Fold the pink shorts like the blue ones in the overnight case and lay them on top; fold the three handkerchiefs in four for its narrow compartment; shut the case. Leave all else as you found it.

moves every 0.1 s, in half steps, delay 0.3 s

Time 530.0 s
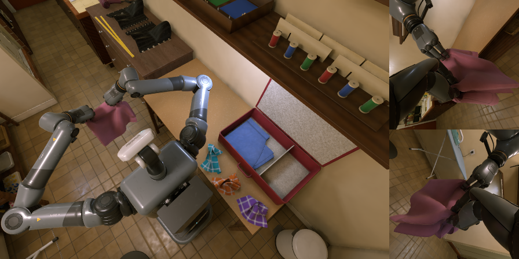C562 R395705403466587537427500432000t520535624i524554626m506550626r486543556e511688416 L368703378466587536427500431001t514468623i524451625m506450625r486457557e347685262

R504498499 B500500448
B500500443
L501498498500502500500 B500500438
R502498501 B500500433
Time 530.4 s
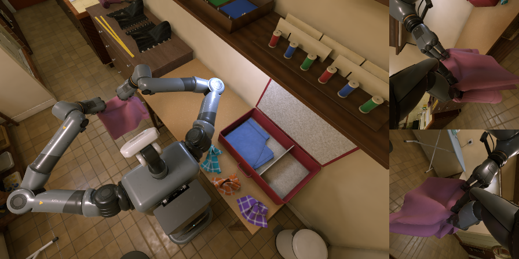C562 R410705413471587541419500442001t520535624i524554626m506550625r486543556e527688410 L380703392471587540419500441001t514468623i524451625m506450625r486457557e345685279

L502500501 B500500430
B500500426
B500500423
Rt503537482 B500500421
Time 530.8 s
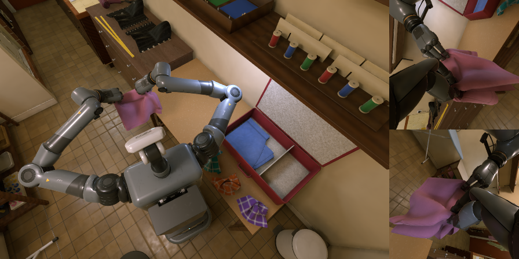C562 R434705423479587545409500458001t519534624i524553626m506550625r486543556e548688398 L400703407480587545409500458001t514468623i524451625m506450625r486457557e345685303

R502498499 B500500417
B500500416
B500500416
B500500416
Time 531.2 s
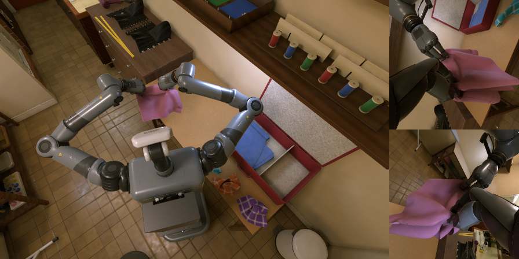C562 R465705428490587549402500480001t519534624i524553626m506550625r486543556e571688378 L429703421490587548402500480001t514467623i524451625m506450625r486457557e351685333

B500500416
B500500416
B500500416
B500500418
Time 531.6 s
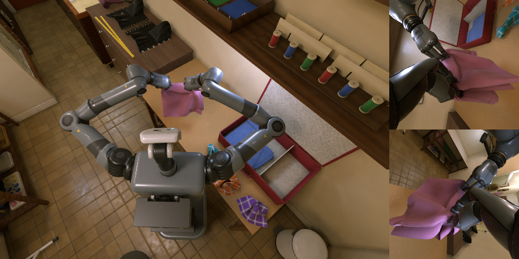C562 R501705426503587550400500505001t518534624i524553626m506550626r486543556e590688351 L464703429503587549400500506000t515467623i524450625m506450625r486457557e366685363

B500500420
B500500423
B500500425
B500500429
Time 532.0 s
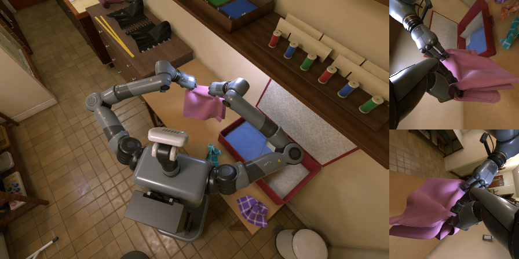C562 R534705415515587547405500531001t518534624i524553626m506550626r486543556e602688319 L499703427515587547405500531000t515467623i524450625m506450625r486457557e387685388

B500500434
L498498499 B500500438
B500500441
R498500499 B500500447
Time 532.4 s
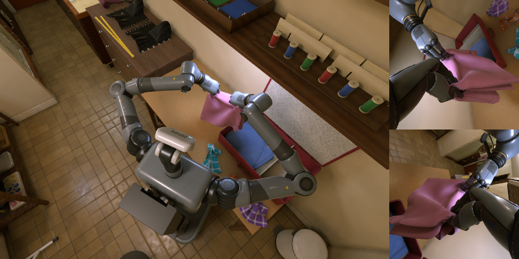C562 R561705398526587543414500551001t518534624i524553626m506550626r486543556e605688290 L529703417526587542414500552000t515467623i524450625m506450625r486457557e412685405

R498500499 B500500452
B500500458
L496498501 B500500463
R498498501 B500500470
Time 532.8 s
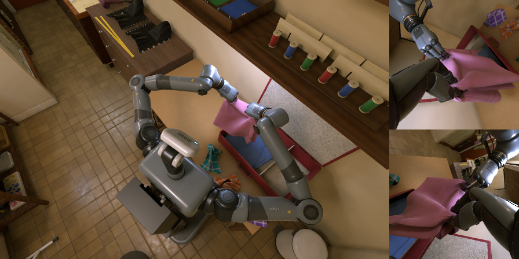C562 R579705381533587538425500566001t517534624i524553626m506550626r486543556e602688266 L551703405533587537425500566000t515467623i524450625m506450625r486457557e433685415

B500500476
B500500483
R498498501 L497500503 B500500489
B500500495
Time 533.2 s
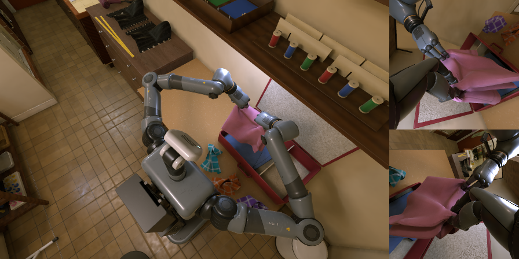C562 R588705368537587533433500574001t517534624i524553626m506550626r486543556e599688252 L564702396537587533433500574000t515467623i524450625m506450625r486457557e448685418

hold
L498498499
hold
hold
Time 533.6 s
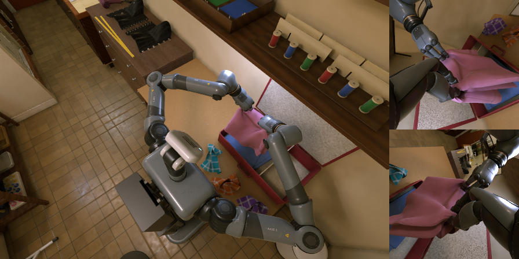C562 R591705364538587532436500577001t517534624i524553626m506550626r486543556e597688247 L567703393538587531436500577000t515467623i524450625m506450625r486457557e452685419

hold
hold
hold
hold
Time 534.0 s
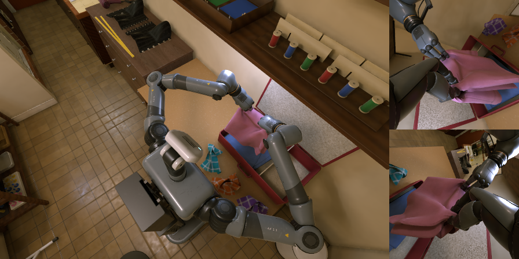C562 R591705364538587532436500577001t517534624i524553626m506550626r486543556e597688247 L567703393538587531436500577000t515467623i524450625m506450625r486457557e452685419

hold
hold
hold
hold
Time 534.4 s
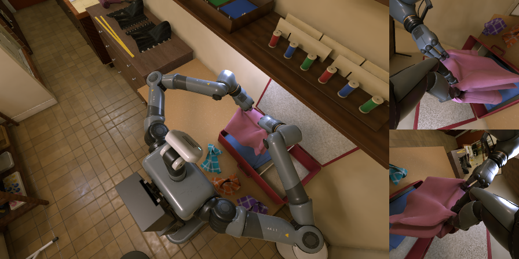C562 R591705364538587532436500577001t517534624i524553626m506550626r486543556e597688248 L567703393538587531436500577000t515467623i524450625m506450625r486457557e452685419

hold
L500500500
hold
R501500498
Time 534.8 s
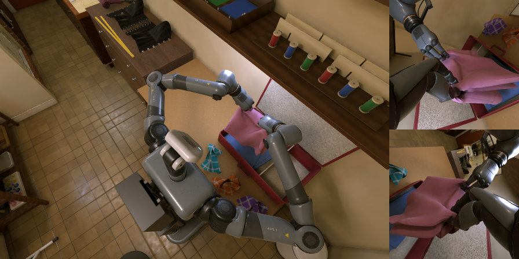C562 R591705364538587532436500577001t517534624i524553626m506550626r486543556e597688248 L567703393538587531436500577000t515467623i524450625m506450625r486457557e452685419

hold
hold
hold
hold
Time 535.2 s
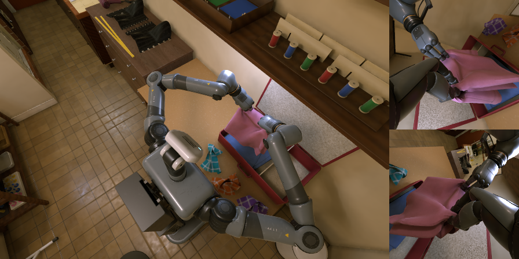C562 R591705364538587532436500577001t517534624i524553626m506550626r486543556e597688247 L567703393538587531436500577000t515467623i524450625m506450625r486457557e452685419

hold
hold
hold
R515504506503502497500 L514504508503502497500
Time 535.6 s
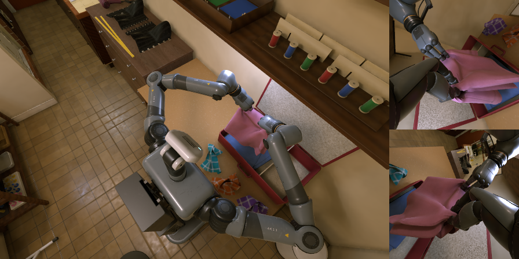C562 R591705364538587532436500577001t517534624i524553626m506550626r486543556e597688247 L567703393538587531436500577000t515467623i524450625m506450625r486457557e452685419

R529508515506504493500 L530510517506502493500
R534510518506504493500 L538514519506504493500
R534510518504502493500 L540512520506504493500
R534510520504502493500 L536510521507502492500
R532510520507504492500 L534510520507502492500
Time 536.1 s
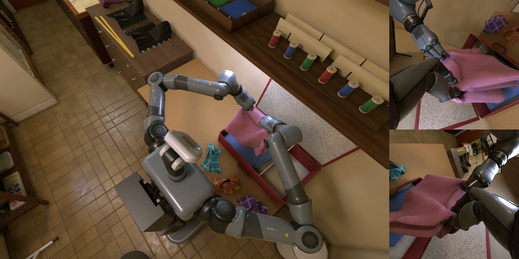C562 R594706366541585533437500578001t517534624i524553626m506550626r486543556e597689248 L571704394540585533437500577000t515467623i524450625m506450625r486457557e454687420

R530508517509504492500 L534510520507504492500
R533510516506504493500 L536512519507504492500
R535510516506504493500 L536512519507504492500
R532512518507504492500 L536512519507502492500
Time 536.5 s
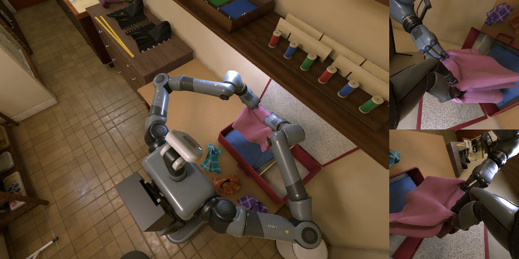C562 R602709370546581535438500579001t517534624i524553626m506550626r486543556e598692250 L579706399545582535438500579000t515467623i524450625m506450625r486457557e460690420

R523516515504502493500 L525518516506502493500
R516522509504500495500 L514524510504500495500
R510524507504500495500 L510526507503500497500e498508499
R510526507503502497500 L510524507504500495500
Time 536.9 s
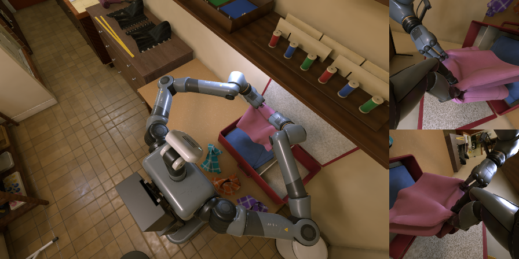C562 R610711374551577538440500580001t517534624i524553626m506550626r486543556e598694252 L588709404551577538441500580000t515467623i524450625m506450625r486457557e465693420

R512526508503502497500 L510524507504500495500
R513528506504500495500 L512528508503500497500
R513526506 L512528508503500497500
R513526506503500497500 L511526505503500497500
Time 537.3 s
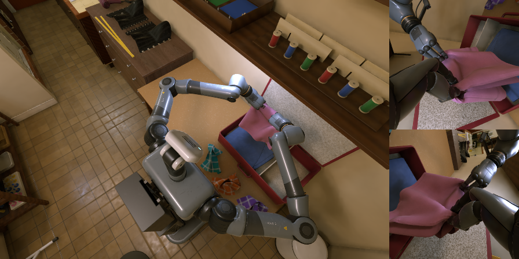C562 R613717377553575539441500581001t517534624i524553626m506550626r486543556e598697253 L591714406554575539441500581000t515467623i524450625m506450625r486457557e466695419

R512524508504500495500 L511526505503500497500
R510524507 L510524507504500495500
R512516508 L512518510
R516508511502502499500 L514510510
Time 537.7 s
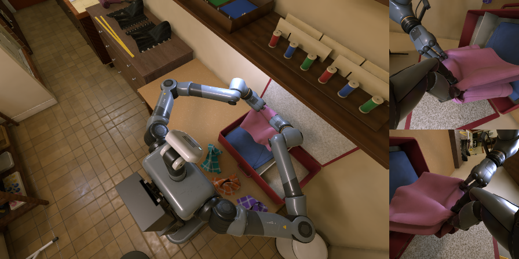C562 R616723378555572541441500580001t517534624i524553626m506550626r486543556e598701253 L594720408555572541441500581000t515467623i524450625m506450625r486457557e467699419

R516504511 L516506511
R514506510500500500500 L514504510
R514504510 L513504512
R514504510 L513504512
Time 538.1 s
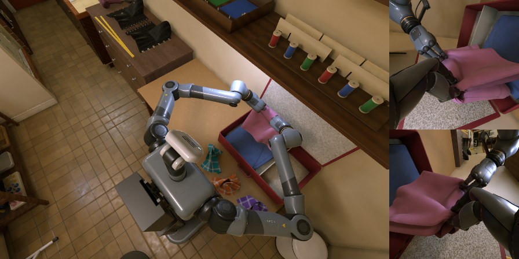C562 R619727380557571542441500581001t517534624i524553626m506550626r486543556e598703255 L598725410557571542441500581000t515467623i524450625m506450625r486457557e469701419

R515504513 L513504512
R516506511 L513504512
R514506510 L516504511
R512504510e501496511 L514504510
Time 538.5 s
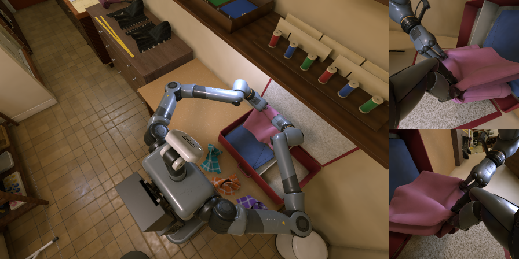C562 R622728383557571542441500580001t517534624i524553626m506550626r486543556e598704258 L601726412557571542441500581000t515467623i524450625m506450625r486457557e472702418

R509500505 L507502506
hold
hold
hold
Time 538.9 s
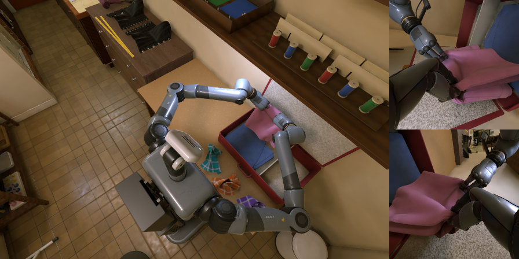C562 R626730386557571542441500580001t517534624i524553626m506550626r486543556e598704261 L604727415557571542441500581000t515467623i524450625m506450625r486457557e475703417

hold
hold
L500498500
hold
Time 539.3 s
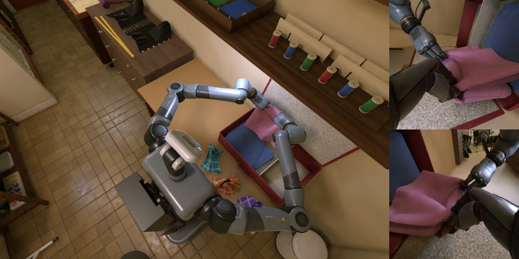C562 R626730386557571542441500580001t517534624i524553626m506550626r486543556e598704261 L604727415557571542441500581000t515467623i524450625m506450625r486457557e475703417

R499498498
hold
R501498496
hold
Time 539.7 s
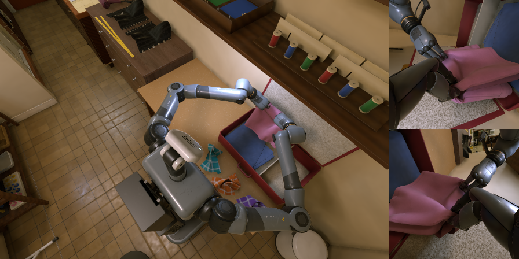C562 R626730386557571542441500580001t517534624i524553626m506550626r486543556e598704261 L605727415557571542441500581000t515467623i524450625m506450625r486457557e476703417

hold
hold
hold
R498498501
